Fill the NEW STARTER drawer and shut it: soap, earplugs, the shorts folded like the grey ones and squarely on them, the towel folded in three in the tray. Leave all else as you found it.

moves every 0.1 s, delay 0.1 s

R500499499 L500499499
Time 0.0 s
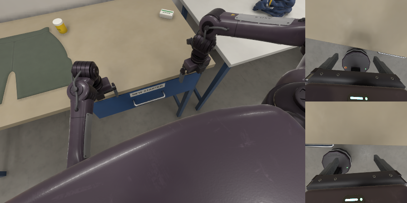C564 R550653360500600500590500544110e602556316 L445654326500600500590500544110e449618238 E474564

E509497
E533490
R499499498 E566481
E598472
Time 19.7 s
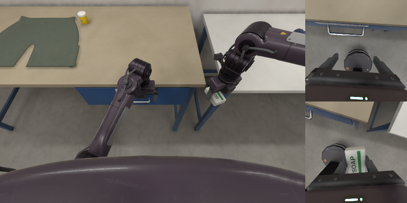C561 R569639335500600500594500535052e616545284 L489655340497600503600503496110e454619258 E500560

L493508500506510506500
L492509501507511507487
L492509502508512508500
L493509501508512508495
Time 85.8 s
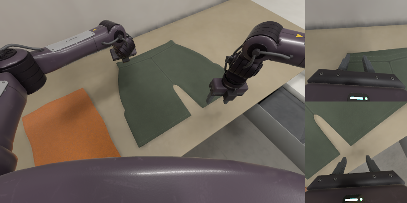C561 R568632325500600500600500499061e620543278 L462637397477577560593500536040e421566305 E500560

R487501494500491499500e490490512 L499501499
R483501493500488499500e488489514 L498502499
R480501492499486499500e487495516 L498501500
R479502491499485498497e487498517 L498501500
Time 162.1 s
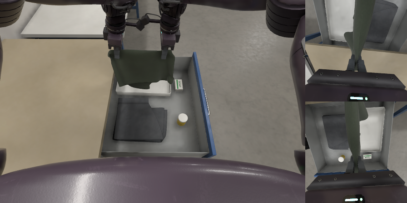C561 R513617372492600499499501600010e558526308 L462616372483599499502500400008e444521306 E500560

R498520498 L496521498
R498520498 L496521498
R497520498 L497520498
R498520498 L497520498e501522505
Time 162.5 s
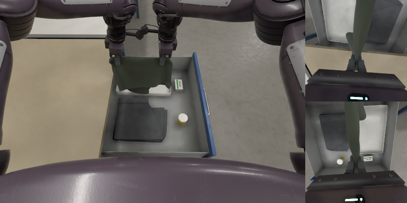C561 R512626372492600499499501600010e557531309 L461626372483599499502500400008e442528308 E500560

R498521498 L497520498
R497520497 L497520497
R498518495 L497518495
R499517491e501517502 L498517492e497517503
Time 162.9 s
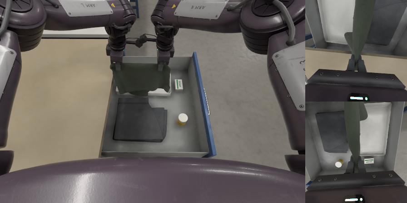C561 R510635372492600499499500600010e555537310 L460635372483599499502500400008e441535310 E500560

R500514488500500501500e505514502 L499514488501500501500e496516502
R501512486500500501500 L500512486
R501511485 L500511485
R501511485 L500510485
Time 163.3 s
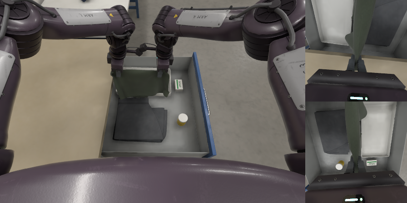C561 R510642367491600500498500600010e558542311 L459642368482598500502500400008e437540310 E500560

R501510486 L500511486500500501500
R501511486 L500511486
R501511486 L500511486
R500511486500500501500 L500511486
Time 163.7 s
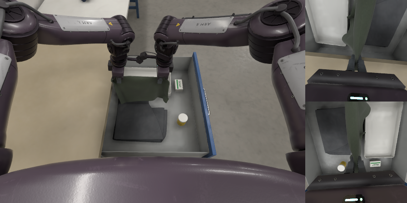C561 R510648362491600500498500600010e562544311 L459648362481598500502500400008e434541310 E500560

R500511486 L500511485500501501500
R501511485 L500511485
R501510486 L500511486
R501511486 L500511486
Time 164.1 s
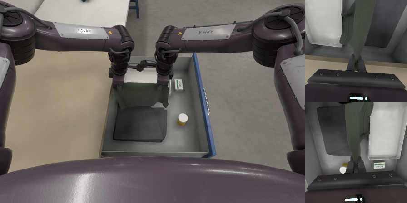C561 R510653356490600500498500600010e565546311 L459653356480598500501500400008e431544310 E500560

R500511486 L500511486500500501500
R500510486 L499510487
R501509488 L500509487
R501508490500500501500 L500508489
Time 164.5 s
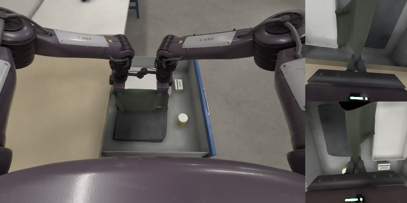C561 R510658350490600500498500600010e567549311 L459658351480598500502500400008e430546309 E500560

R501506492 L500506492
R500504493e497501500 L500504494500500501500e505501501
hold
hold
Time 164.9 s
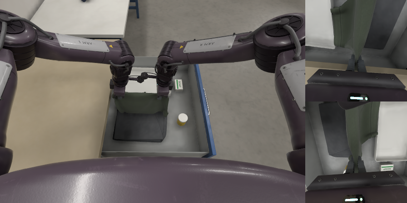C561 R510661348489599500498500600010e568550311 L459661348479598500502500400008e429547309 E500560

hold
hold
hold
hold
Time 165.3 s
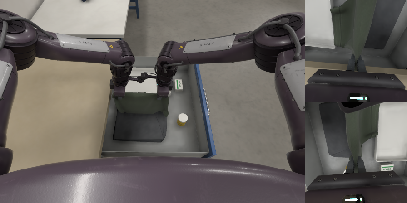C561 R510661348489599500498500600010e568550311 L459661348479598500502500400008e429547309 E500560

hold
hold
hold
R501500497 L500501496
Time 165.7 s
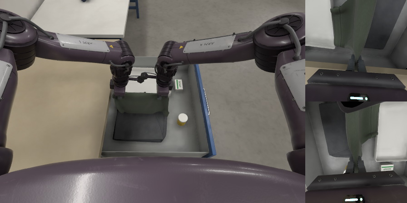C561 R510661348489599500498500600010e568550311 L459661348479598500502500400008e429547309 E500560

R501502494 L499502494500500501500
R500504491500500501500 L499504492
R500505490500500502500 L500505490500500502500
R501507488 L500507488500500503500
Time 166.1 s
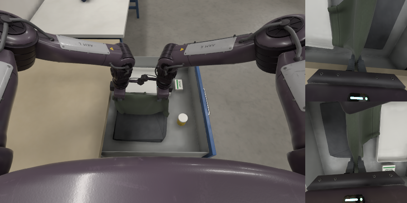C561 R510663345488599500498500600010e569550311 L459663346478598500502500400008e429548309 E500560

R501507487500501502500 L500508486500501503500e502511500
R500507486 L499508486500501502500e497515499
R500507487500500502500 L499507487500500502500
R500508487501500502500 L499508487501500503500
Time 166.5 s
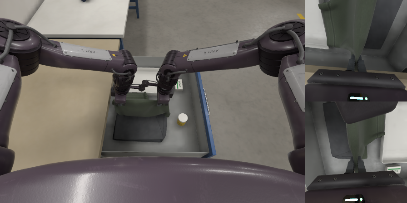C561 R509666340486599500499500600010e572553310 L459666340475597500501500400008e428552309 E500560

R500509487501500502500 L500509487501501503500
R501509488502500502500 L500509487502501503500
R501508489502501502500 L499508489502501504500
R500508488502501502500 L499509489502501504500
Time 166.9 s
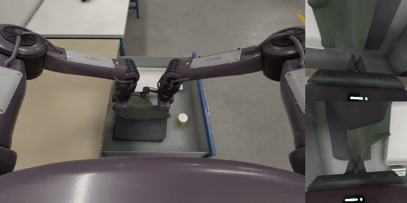C561 R510671335483599502499498600010e575555309 L459670335471596502501502400008e429555309 E500560

R500509488503500502500 L499509488503501504500
R500509489503500502500 L499509488503501503500
R500509489503501502500 L499509489503501503500e502516498
R500509489503501502500e509514495 L499510489503501504500e503517498
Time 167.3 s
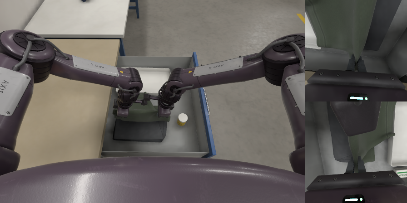C561 R509675331480598506500494600010e578559308 L459675331466594506499506400008e432558310 E500560

R501509488503501502500e510515494 L499510489503501504500
R501509489503501502500 L500509489503501504500
R500508490503501502500 L500509489503501504500
R500508489503500502500 L499509490502501503500
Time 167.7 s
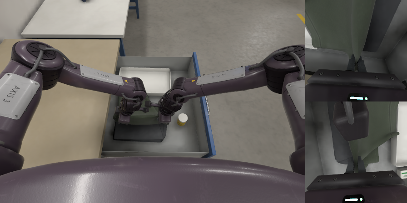C561 R509680326478597511501490599010e581564306 L459680326461591511497510401008e434564309 E500560

R501508490503500502500 L499509489502502503500
R500509490 L499508490503502503500
R500509490502501501500 L499508490503501503500
R501508491503501502500 L499509490502501503500
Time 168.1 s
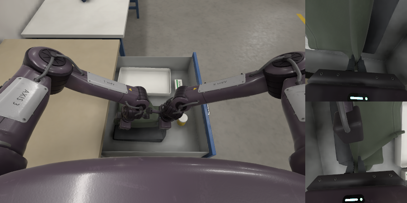C561 R509684322475596514502486599010e583567305 L459684322458589515495514401008e437568308 E500560

R501508490503501502500e507511494 L499509490502501503500
R500508490502500502500e507513493 L499508490502501503500
R500508491502500502500e506513493 L499508491502501503500
R500507491503501501500e504511494 L498509490502501503500
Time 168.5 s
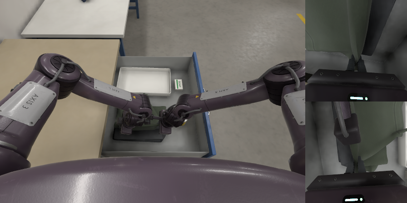C561 R509688318473595518503483598010e585572303 L459687319454587518493517402008e441572308 E500560

R500507490502501501500 L498508490502501502500
R501508491502501502500 L498508490502501502500
R501508492503500502500e505511493 L498508491502501503500
R501507492502500501500e506511492 L499507492501501503500
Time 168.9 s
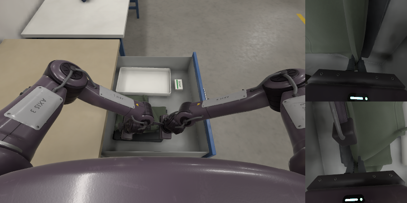C561 R509691314471593521505479598010e587576300 L459691315452585521491519402008e444576306 E500560

R501506493501501501500e505510492 L499506492501501502500
R500504495501501501500 L498505494501501502500
R500503496501500501500 L498504495
L498503497500500501500
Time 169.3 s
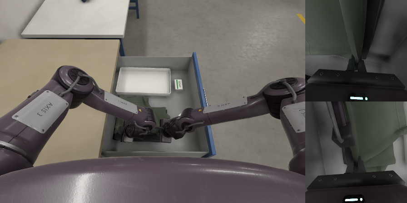C561 R509694312470592523506478597010e589580297 L459694313450583523489521403008e447579305 E500560

hold
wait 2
R501500500500500500523 L498501499500500500524
hold
hold
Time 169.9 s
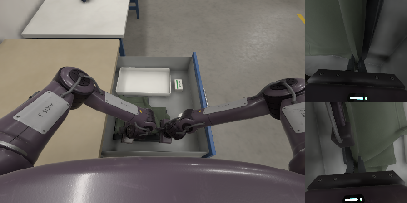C561 R509695312469592523506477597010e589581297 L459694312450583524489521403008e447580305 E500560

hold
hold
hold
hold
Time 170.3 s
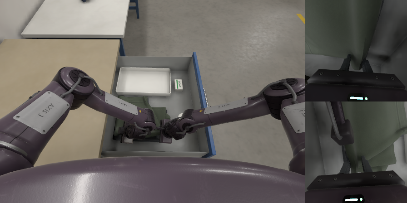C561 R509695312469592523506477597033e589581297 L458695312450583524489521403032e447580305 E500560

R499499499
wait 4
R499499500
hold
hold
R499500499
hold
R500499499
R501497498 L500497498
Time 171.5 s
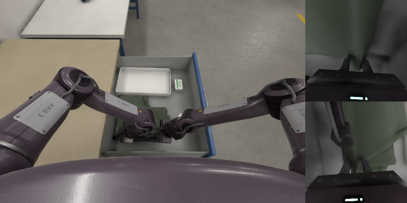C561 R509695312469592523506477597033e589581297 L458695312450583524489521403032e447580305 E500560

R502494497 L501494497499499500500
R503490496499499499500 L503490497
R503487496498499499500 L503487496499499500500
R504486495 L504486495498499499500
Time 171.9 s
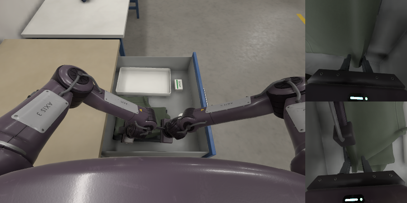C561 R510691311470593522505478598033e591579297 L459692311450583522490520403032e447579305 E500560

R505485494498499499500 L504485494498499499500
R505483495497499499500 L504483494498499499500
R505482495497500499500 L505482494498499499500e499488505
R506479496497499498500 L505479497497498498500e499481507
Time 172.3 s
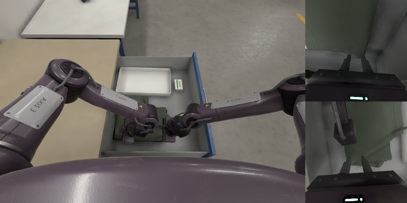C561 R512685309470594518504482598033e595575297 L461685309451585519492517402032e445575307 E500560

R507476498496499497500 L504476499496498497500e495474508
R507473503496499497500 L502473502496498495500e486471507
R508472505495499496500 L502471505496498493500e481468506
R508470506495499495500 L502470506495498492500e479462505
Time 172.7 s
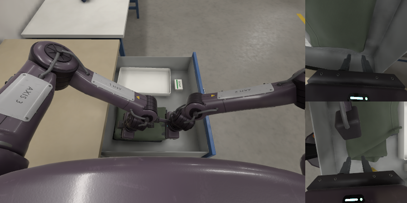C561 R516674309474596513502487599033e598568297 L463674310456589513495512401032e442565310 E500560

R509470506495499494500 L502470506495498492500e478465502
R509470507495499495500e496476507 L502470506495498492500
R509470507495498495500e496477506 L501470506495498492500
R511470507495498495500 L498469508496498492500
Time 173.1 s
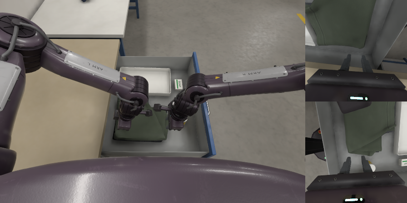C561 R520660313481598505500495600033e598559299 L464660313467594505499505400032e432550310 E500560

R514471508496499495500 L493470509496498492500
R518471510498500495500 L487471510498499492500
R523472511499500495500 L480473510499500492500
R525473512500500496500 L477474511500500492500
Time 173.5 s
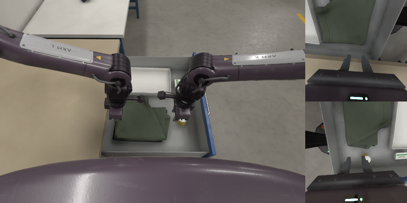C561 R527647317488599500499500600033e600550299 L460647317479598500501500400032e417540305 E500560

R526474513500500496500 L477474511500500492500
R526474513500500495500 L477474511500500492500
R525474512500500495500e505482494 L477474512500500493500
R523477511500500496500e504478494 L479477510500500494500
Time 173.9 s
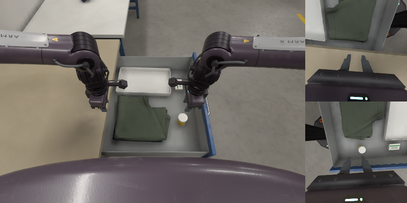C561 R539636323495600500498500600033e605543295 L450636323492600500501500400032e399534294 E500560

R519480509500500497500e501478495 L483481508500500495500
R515485506500500497500e499482497 L487485506500500496500
R511490504e497488499 L491489504500500497500
R505495502 L496494502
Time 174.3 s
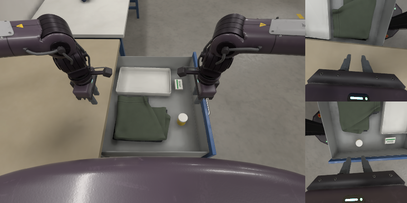C561 R547628327499600500498500600033e607534292 L443628326499600500501500400032e390532284 E500560

R502498500
hold
hold
hold
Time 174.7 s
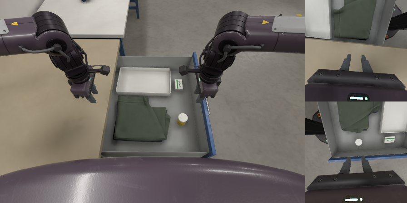C561 R547627327499600500499500600033e607532292 L442627327500600500501500400032e389532283 E500560

hold
B499501502
B497503506
B494506512
B490510519
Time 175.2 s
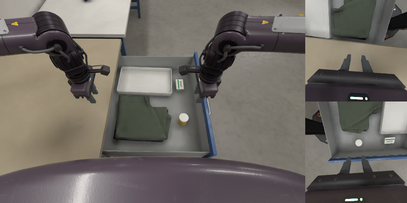C561 R547627327499600500498500600033e607532291 L442627327500600500501500400032e389532283 E500560

B487513527
R497498498 B483516533
B480519539
B477521544
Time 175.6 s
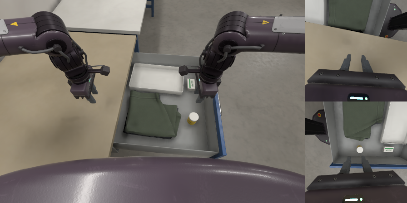C561 R547627327499600500498500600033e609532291 L442627326500600500501500400032e391532285 E500560

B475523550
B472526555
B469528560
B466530565
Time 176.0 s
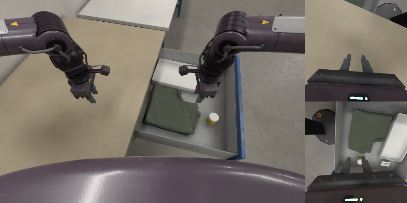C561 R547627327499600500498500600033e610532290 L442627326500600500501500400032e392532287 E500560

B464532569
B462534572
B461535575
B459535578
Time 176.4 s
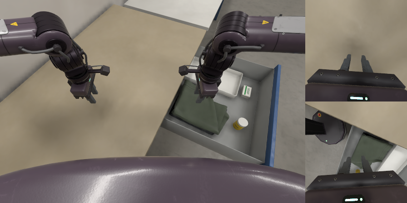C561 R547627327500600500498500600033e611532290 L443627326500600500501500400032e393532288 E500560

B458536580
B457537582
B457538582
B457538583
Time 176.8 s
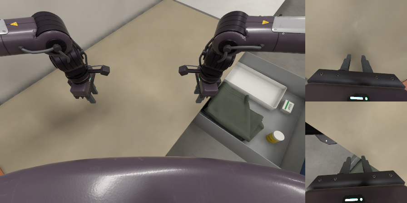C561 R547627327500600500498500600033e612532290 L443627326500600500501500400032e393532288 E500560

B457538583
B457537582
B458537580
B459536579
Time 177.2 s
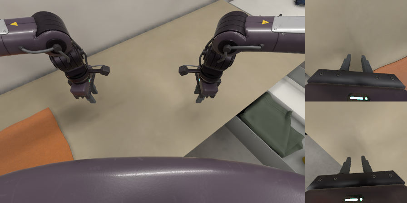C561 R547627327500600500498500600033e612532290 L443627326500600500501500400032e394532288 E500560

B460535577
B461534574
B463533570
B465531567
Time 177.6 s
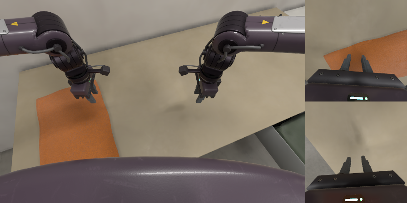C561 R547627327500600500498500600033e612532291 L443627327500600500501500400032e393532288 E500560

B468529562
B470527558
B473525553
B476522547
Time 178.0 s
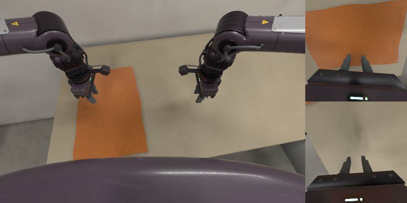C561 R548627328500600500498500600033e611532291 L443627327500600500501500400032e392532287 E500560

B479520542
B482517536
B485514529
B488511523
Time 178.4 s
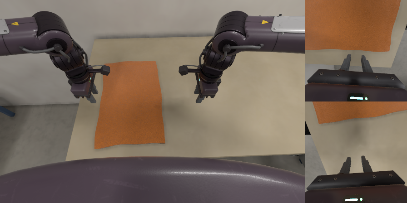C561 R548627328500600500498500600033e609532292 L443627327500600500501500400032e391532286 E500560

B492508517
B495505510
hold
hold
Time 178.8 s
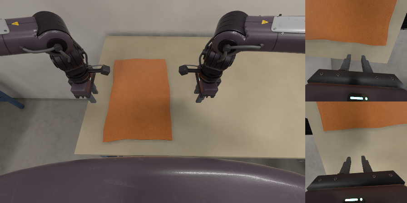C561 R548627328500600500498500600033e608532292 L443627327500600500501500400032e390532284 E500560

R501500498
R497502495 L502501495
R492504491500500500503 L503504490500500500503
R487506487 L504507486
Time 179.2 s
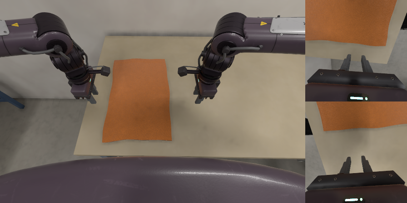C561 R546628326499600500498500600033e606532292 L443628326500600500501500400032e389532283 E500560

R483508484500500500504 L505509483500500500504
R481511481 L507511481
R480513480 L508513479500500500505
R479513479500501500500 L508513479
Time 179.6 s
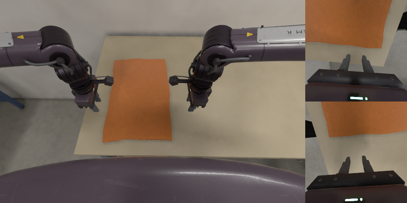C561 R539633319500600500498500600037e604535296 L446633319500600500501500400038e388534283 E500560

R479513479500501500504 L509512479500501500500
R479513479 L509512478
R479513479e479507513 L508513478500500500504
R479512479 L508513478
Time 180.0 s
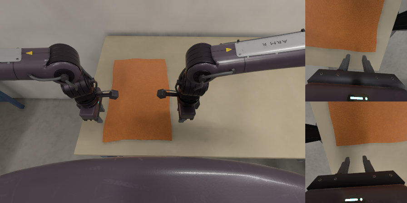C561 R529639311500600500500500600041e597539301 L449639310500600500500500400042e388537284 E500560

R479512479501500500503 L508512479e503505505
R482511481 L507511482e503503505
R485509485 L507509484500501500500
R489507488 L506507487
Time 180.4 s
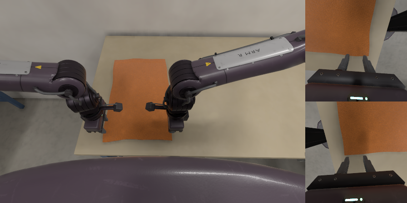C561 R520644302500600500499500600044e587542306 L453644301500600500500500400042e390540286 E500560

R492505491 L504504491500500500503
R496502495 L502502495
R500500498500501500500
hold
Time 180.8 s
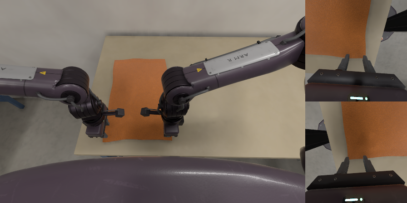C561 R517646300500600500500500600044e583545308 L454646298500600500500500400045e391541287 E500560

hold
hold
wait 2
R500503499 L501502499
R500507499 L501506499
